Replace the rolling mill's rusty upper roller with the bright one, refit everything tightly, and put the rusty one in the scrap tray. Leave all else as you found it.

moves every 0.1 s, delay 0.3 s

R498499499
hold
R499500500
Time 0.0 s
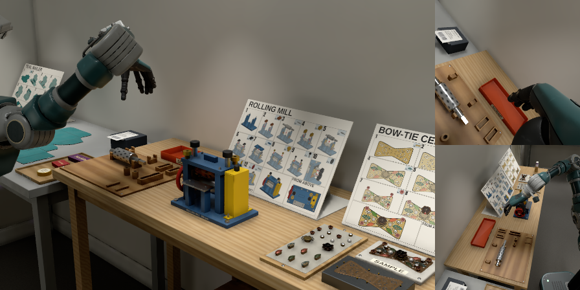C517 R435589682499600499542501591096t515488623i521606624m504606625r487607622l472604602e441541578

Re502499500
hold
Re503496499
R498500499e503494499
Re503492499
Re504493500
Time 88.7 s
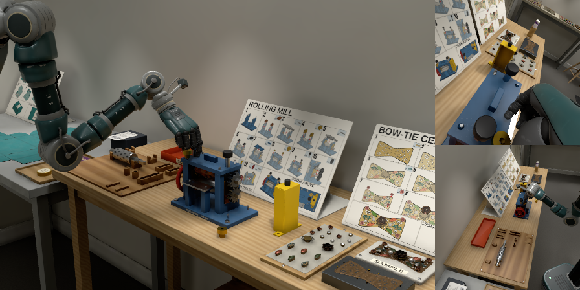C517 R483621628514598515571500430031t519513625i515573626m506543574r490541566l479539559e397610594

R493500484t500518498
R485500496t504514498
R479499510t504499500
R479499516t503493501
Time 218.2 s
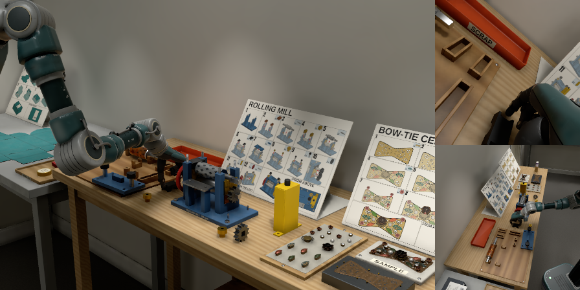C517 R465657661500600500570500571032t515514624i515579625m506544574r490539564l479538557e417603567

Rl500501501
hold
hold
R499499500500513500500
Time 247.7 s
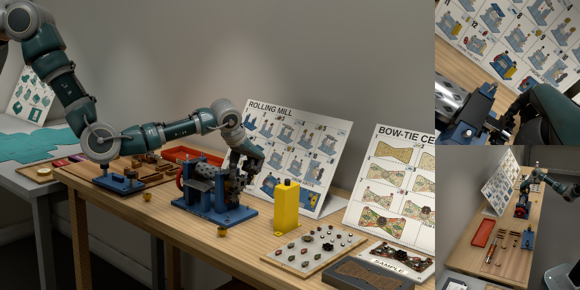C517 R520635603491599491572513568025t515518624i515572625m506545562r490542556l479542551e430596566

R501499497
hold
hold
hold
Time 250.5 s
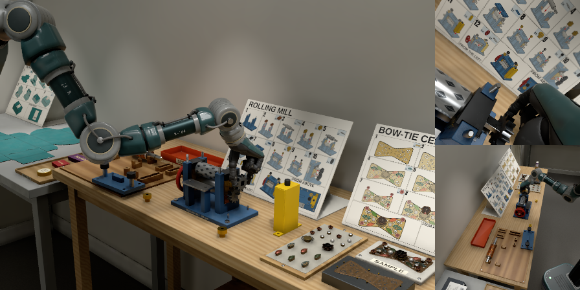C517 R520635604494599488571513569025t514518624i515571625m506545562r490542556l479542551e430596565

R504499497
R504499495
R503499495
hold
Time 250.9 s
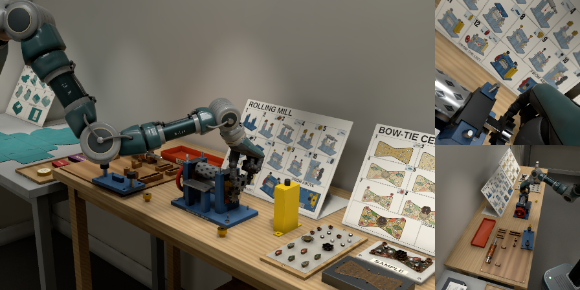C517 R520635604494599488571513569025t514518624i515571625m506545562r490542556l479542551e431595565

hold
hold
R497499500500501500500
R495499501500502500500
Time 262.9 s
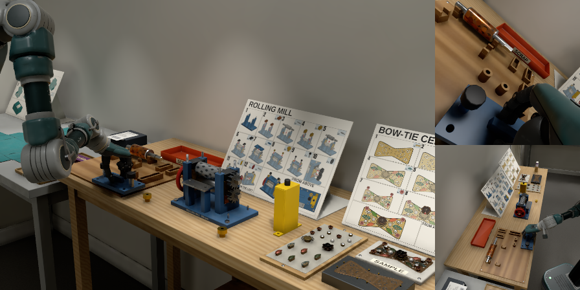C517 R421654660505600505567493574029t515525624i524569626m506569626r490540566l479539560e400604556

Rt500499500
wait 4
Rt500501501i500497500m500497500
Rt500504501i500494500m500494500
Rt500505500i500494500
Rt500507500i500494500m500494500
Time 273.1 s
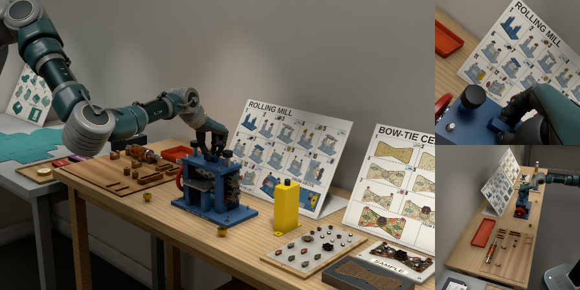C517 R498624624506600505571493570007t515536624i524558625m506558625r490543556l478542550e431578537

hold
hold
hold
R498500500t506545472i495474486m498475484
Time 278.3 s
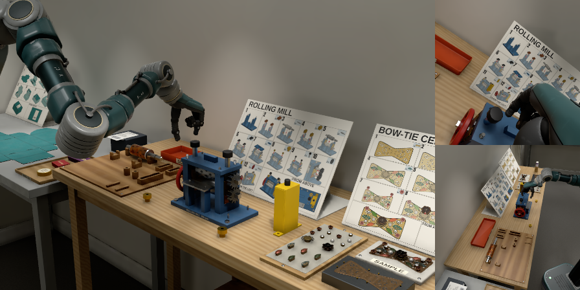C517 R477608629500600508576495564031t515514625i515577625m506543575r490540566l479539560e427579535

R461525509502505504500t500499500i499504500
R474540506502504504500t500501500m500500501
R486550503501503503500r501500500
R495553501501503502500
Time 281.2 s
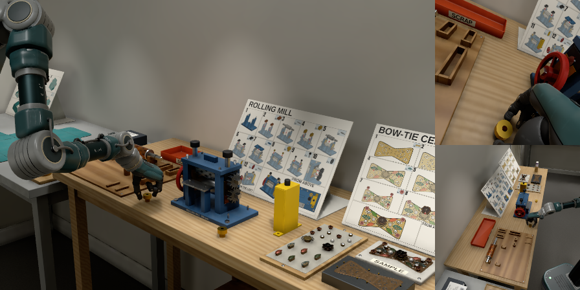C517 R448659635489598517586501551017t515524624i515570625m506543575r491540566l479539560e400595539

Rt500504500i500496500
Rt499500500i500498500
Rt500507498i501494498m500500499r500500499l500500499
Rt501515496i502487496m500500497r500500497l501500498
Rt502520493i503481494l501501497
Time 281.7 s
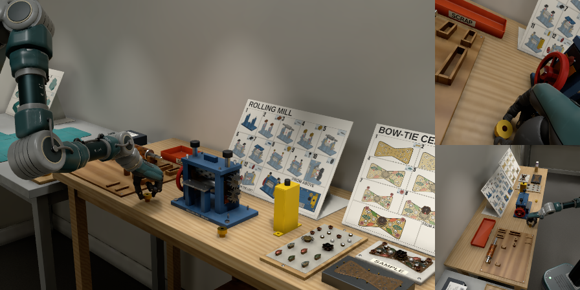C517 R448659635489598517586501551011t516528625i515566625m506543575r491540566l479539560e400595539

Rm500500497r500500497
Rt502519494i502481494m500500497r500500497l501500497
Rm500500497l500500498
Rm500500497r499500497l500500498
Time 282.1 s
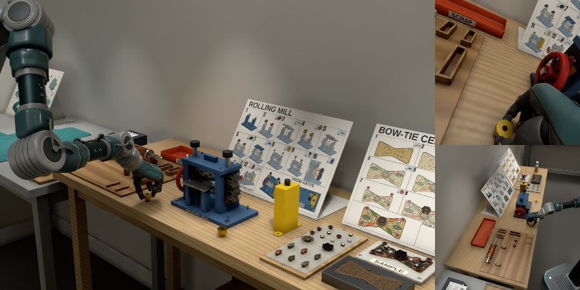C517 R448659635489598517586501551009t515530624i516565625m506544572r491540564l479539558e400595539

R499498501m500500497r499500497l500500498
R499490501
R500480501m500500497r500501498l500501498
R502469500
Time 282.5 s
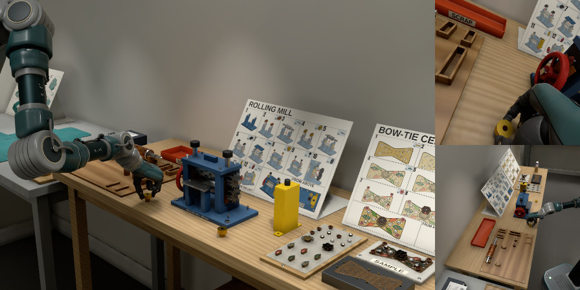C517 R448659635489598517586501551009t516531624i515565625m506544569r490540560l479539555e400595539

R505459499m500500497
R507452499m500501498r500501499l500501499
R509450499e524487493
R512452498500504500500e522491498
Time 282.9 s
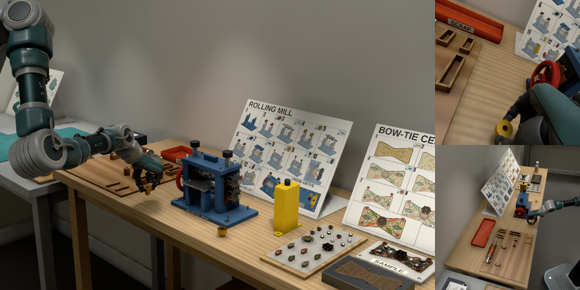C517 R449651635489598517586501550009t516531624i515565625m506544565r490540558l479540552e402593538

R515455498500509500500r500501499l500501499e517497504
R517464497500513500500
R518473497500516500500
R518481497500518500500r499501499
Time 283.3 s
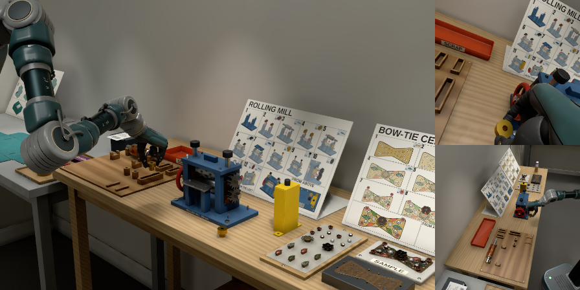C517 R453631635490598517587501549009t516531624i515565625m506545563r490541557l478541551e410589535

R518485497500518500500
R517488497499518499500
R517490497499518499500
R519492498500517500500
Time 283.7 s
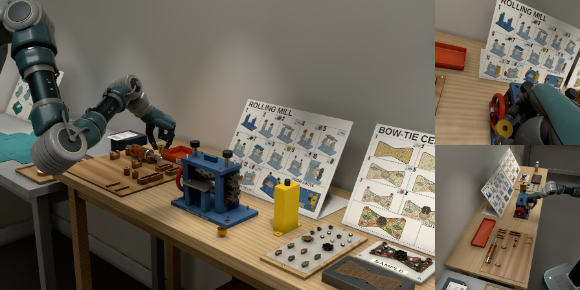C517 R461618633494598520596501528009t516531624i515565625m506545563r490542556l478542551e413592540

R521495498500515500500e511505518
R520501499500510500500e510502511
R517506499500505500500
R514509500
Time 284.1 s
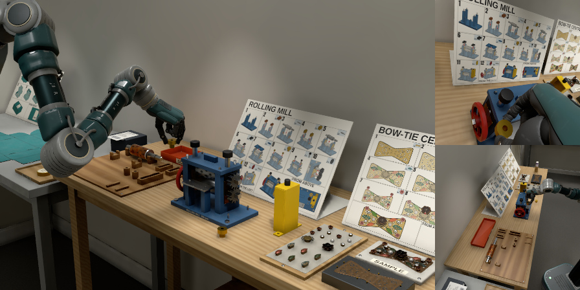C517 R470614632499598520600500502009t516531624i515565625m506545563r489543555l478542551e415597549

R511508500
R506505500500500499500
hold
hold
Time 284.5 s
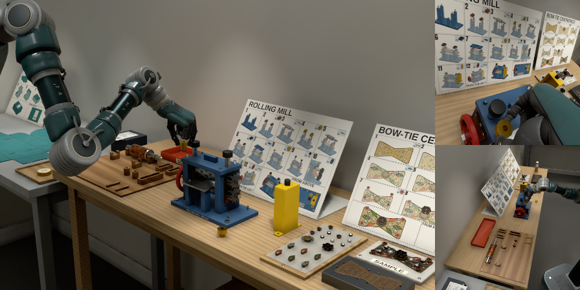C517 R478616632501598520600501492009t516531624i515565625m506545563r489543555l478542551e418597553

hold
hold
R499500499
R498501498
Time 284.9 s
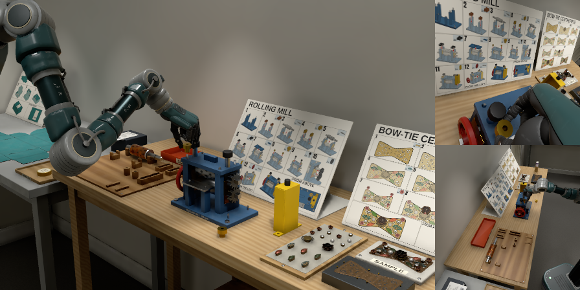C517 R480617632501598520600500492009t516531624i515565625m506545563r489543555l478542551e418597553

R498501498
hold
hold
hold
R499501500
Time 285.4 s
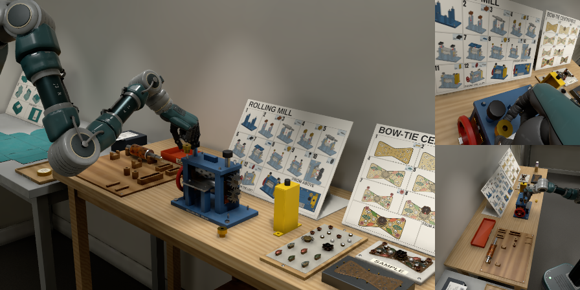C517 R479618631501598520600500492009t516531624i515565625m506545563r489543555l478542551e417597552

R499502500
R498504500
R498504500
R499504500
R499505500
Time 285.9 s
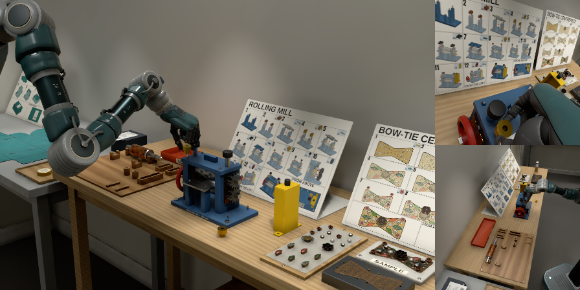C517 R479619631501598520600500492009t516531624i515565625m506545563r489543555l478542551e417597552

R499499500t500518494r500501500
hold
hold
hold
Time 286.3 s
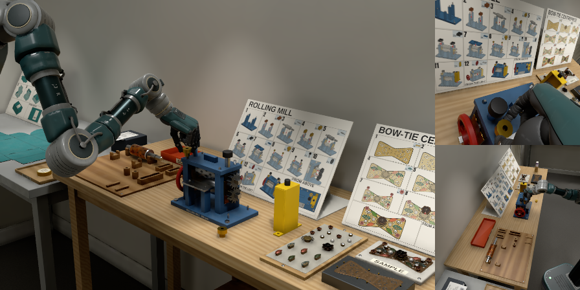C517 R479621631501598520600500492009t516531624i515565625m506545563r490543555l478542551e416598552

hold
hold
R499500500
R499502500
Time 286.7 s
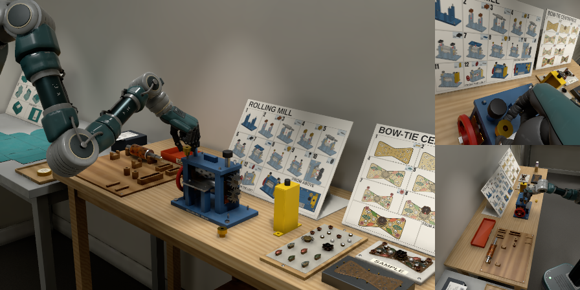C517 R479619631501598520600500492009t514531624i515565625m506545563r490543556l478542551e417597552

R499504500
R499505500
R498504500
hold
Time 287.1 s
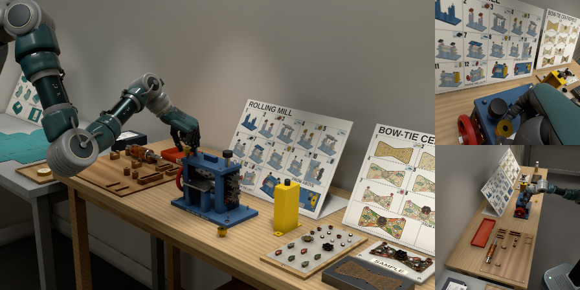C517 R479620631501598520600500492009t514531624i515565625m506545563r490543556l478542551e416598552

hold
Rt502518494
R498502499
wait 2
R498502500499508501500
R498502500500515501500
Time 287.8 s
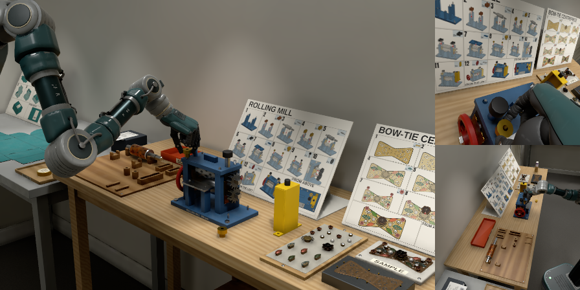C517 R479621631502598520600500492009t515531624i515565625m506545563r490543556l478542551e416598552

R497502500500519500500
R497502500500519500500
R497502500499519500500e499508522
R497502500500519501500
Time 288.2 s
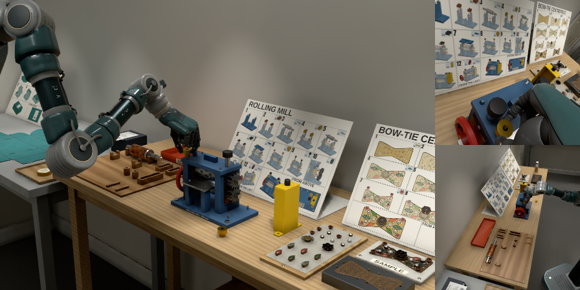C517 R479621631504598520598500479009t515531624i515565625m506545563r490543556l478542551e415600556

R497502500500519501500
R497502500500519500500
R497502500499519500500
R497502500499519501500
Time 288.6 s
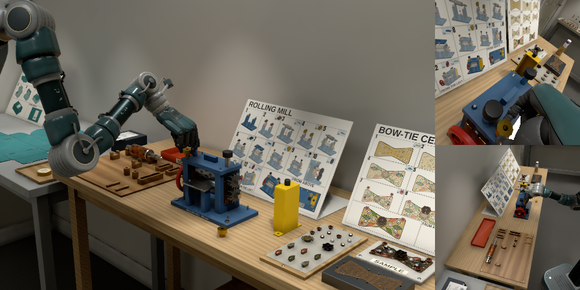C517 R479621631510598518588500453009t515531624i515565625m506545563r490543556l478542551e414604565

R498502500500519501500e495506528
R497502500500519500500e489507532
R497503500500519500500e487506535
R497503500500519501500e488504535
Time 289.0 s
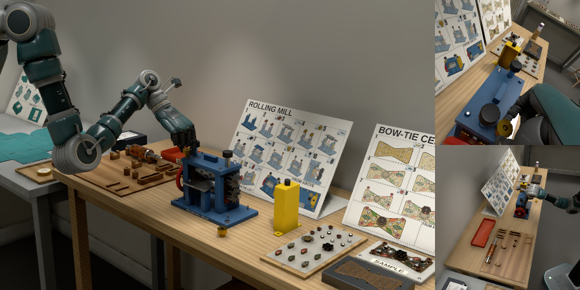C517 R479621631515598514572499431009t515531624i515565625m506545563r490543556l478542551e413606575

R497503500500519501500e485502539
R498503499500519501500e482501542
R497503500500519500500e483498543
R497503500499519500500e486495541
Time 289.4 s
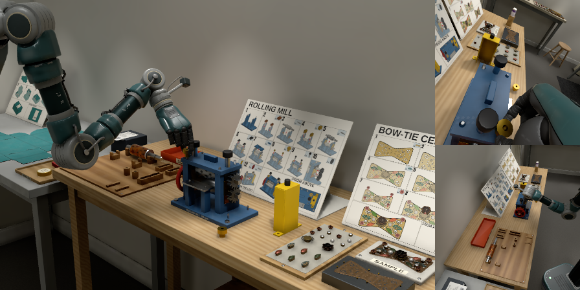C517 R480621631519598510551499414009t515531624i515565625m506545563r490543556l478542551e408609589

R497503500499519500500e489492539
R497503500500518501500e492491535
R497503499500511501500
hold
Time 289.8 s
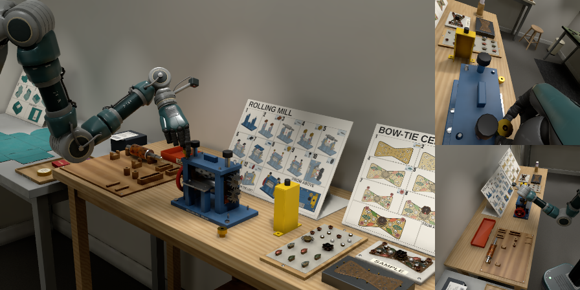C517 R480621632521598505526499403009t515531624i515565625m506545563r490543556l478542551e401608607

hold
R497502499
R498500499
R498499499e499498505
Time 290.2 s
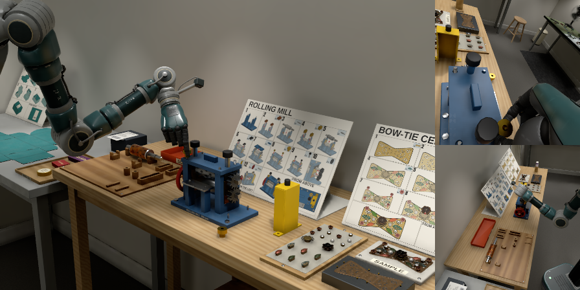C517 R480621632521598502514499401009t516531624i515565625m506545563r490543556l478542551e400605615

R498498499e498498506
hold
hold
hold
hold
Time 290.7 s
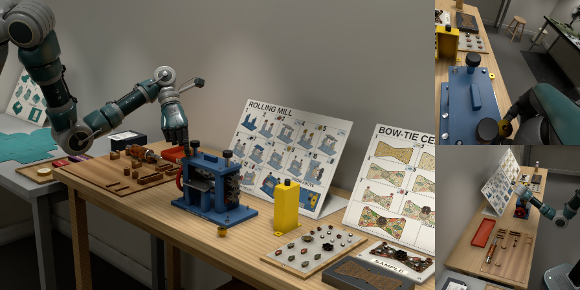C517 R480621632521598502514499401009t516531624i515565625m506545563r490543556l478542551e399605617

hold
R498496499
R498493499i503480493
R498490500e501497508
R498488499e500496510
R498490499
Rt502516496i503482494
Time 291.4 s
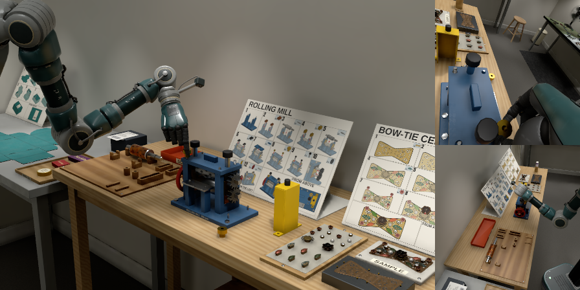C517 R480620632520598501514499401009t516530624i515565625m506545563r490543556l478542551e399605617

Rt501514495
hold
hold
R499498500500493500500e495501500
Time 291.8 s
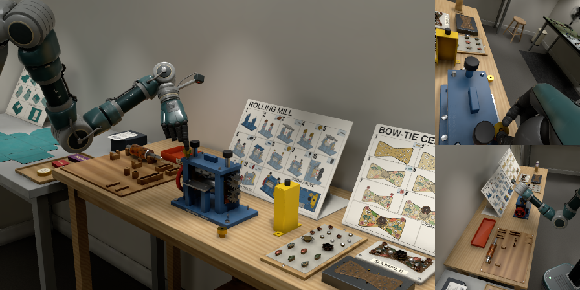C517 R480618632521598502513499401001t516536623i516560624m506545563r490543556l478542551e398604619

R499498499500485500500e487502498
R499498499500482500500
R499499499500482500500
R499498499501481500500
R499498499501481500500
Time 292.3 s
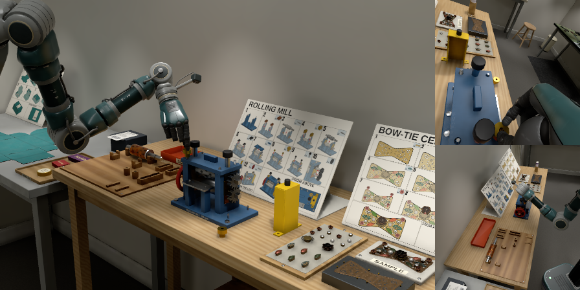C517 R480617632520598504527499404001t515537623i516561625m506545563r490543556l478542551e396605619

R499498499500482500500
R499499499500482499500e502507475
R499499499500481499500
R499498499500481500500
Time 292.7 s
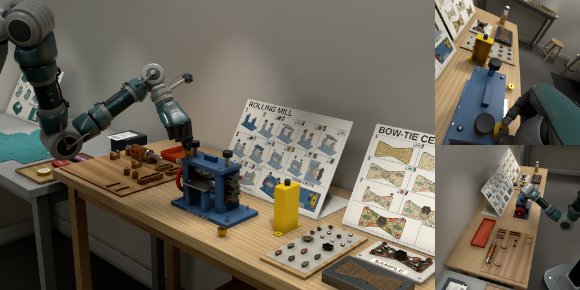C517 R479617631518598510552499414001t515537623i516561625m506545563r490543556l478542551e392607612

R499498500500482501500
R499498500501482500500
R499498500501482500500e503503477
R499499500500482500500
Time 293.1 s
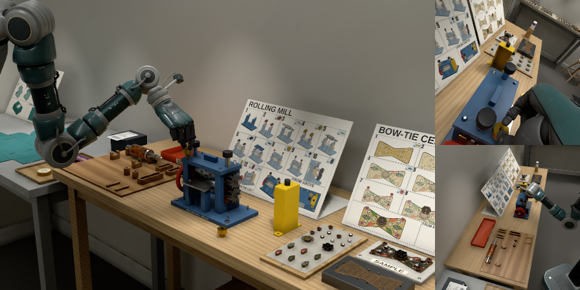C517 R479617631514598514573499432001t515537623i516561625m506545563r490543556l478542551e392610602

R499498500500481500500
R499499499500482500500t501508497i502490496e509500470
R499500498500483500500t499490504i498509503m500500502r500499502l501499502e515498463
R500500498500489500500t499494504i499504503m500499511r500497511l501497509
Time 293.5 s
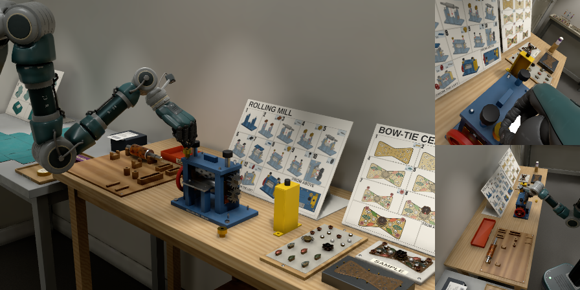C517 R479617632510598517589500454000t516543620i517554622m506545563r490543556l478542551e392611594

Rt499497503m500499511
Rt500503501i500497501
Rt500505500i500495500
Rt500498500i500498500
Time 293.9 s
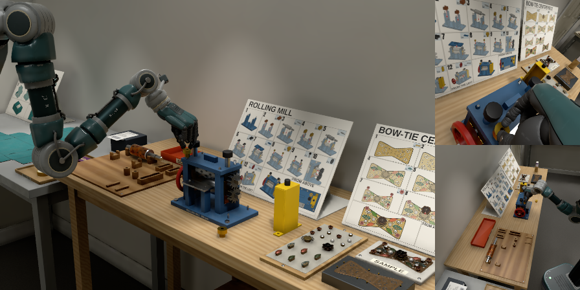C517 R479617631506598519596500472000t515537624i516559625m507543570r490540562l479540556e397610582

Rt501490499i499507499
Rt501482499i499514500
Rt500483500i499519500
R499499500t500490500
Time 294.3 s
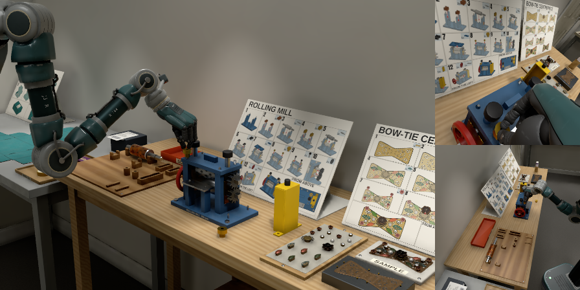C517 R479617632506598519596500472000t514538624i516555626m506543574r490540566l479539560e396610582

Ri500506500
Ri500501500
Ri500499500
hold
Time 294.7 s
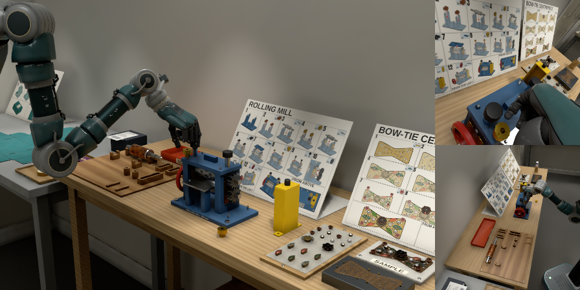C517 R479617632506598519596500472023t515521624i515574625m506544574r490540566l479539560e397610582

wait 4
R498499499
hold
hold
R499500499
hold
hold
hold
R499501499500496500500e505498488
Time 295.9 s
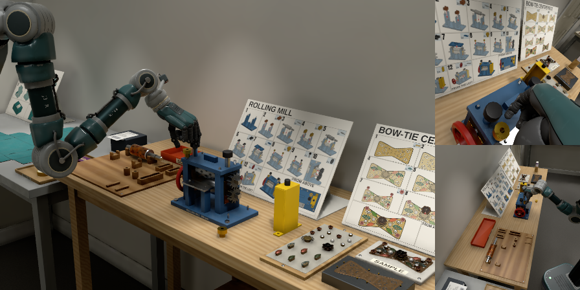C517 R479617631506598519596500472023t515520624i515574625m506544574r490540566l479539560e396610582

R500504498500490500500e511495473
R501507497500487500500e515493464
R501507497500487500500e516491463
R500505499501490500500e511492474
Re505496488
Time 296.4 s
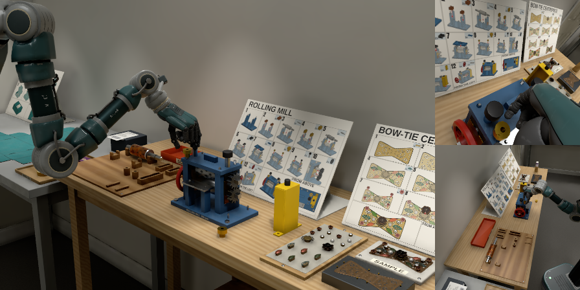C517 R479618631505598519598500478023t515520624i515574625m506544574r490540566l479539560e398610576

hold
hold
Ri500499500
Rt500504500i500495500
